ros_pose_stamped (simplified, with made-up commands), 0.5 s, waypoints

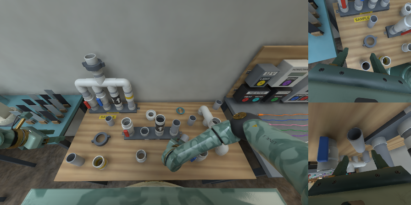R 345 -163 813, 56 -41 -72, 60 80 1, 69. L 336 472 949, 46 -21 -87, -42 -91 0, 66. Base. Head 0 50. Camera 116 0 1457, 64 0 -77, 0 -100 0
right_pose: {position: {x: 0.3453, y: -0.1629, z: 0.8125}, orientation: {x: 0.293, y: 0.879, z: -0.116, w: 0.359}}
right_gripper: {position: 0.0686}
left_pose: {position: {x: 0.3361, y: 0.4720, z: 0.9491}, orientation: {x: 0.943, y: -0.206, z: 0.254, w: 0.054}}
left_gripper: {position: 0.0663}
base: {forward: 0.0000, left: 0.0000, turn_left: 0.000}
head: {pan: -0.002, tilt: 0.873}

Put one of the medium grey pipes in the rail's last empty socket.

right_pose: {position: {x: 0.3438, y: -0.1644, z: 0.7434}, orientation: {x: 0.284, y: 0.880, z: -0.115, w: 0.363}}
left_pose: {position: {x: 0.3363, y: 0.4723, z: 0.9488}, orientation: {x: 0.943, y: -0.206, z: 0.254, w: 0.055}}
base: {forward: 0.0000, left: 0.0001, turn_left: 0.000}
